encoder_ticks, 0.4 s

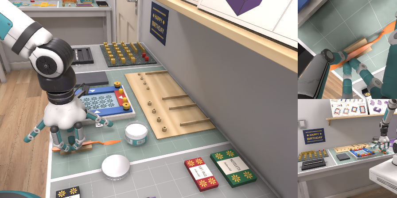R joints 35 4 128 1 47 72, 387 -224 21, 2 0 -100, -29 -96 0, 9, tips 0 -13 147, 113 -37 129, 7 10 147, -8 10 147, -111 -36 131. Torso joints 505. Base. Camera 288 -686 462, 51 66 -55, 81 -58 6
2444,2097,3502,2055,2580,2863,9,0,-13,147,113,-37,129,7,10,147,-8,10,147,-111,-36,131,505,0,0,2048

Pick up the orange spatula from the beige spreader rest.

2460,2078,3526,2056,2576,2847,0,0,-7,144,106,-34,135,4,6,144,-5,7,144,-107,-35,134,505,0,0,2048
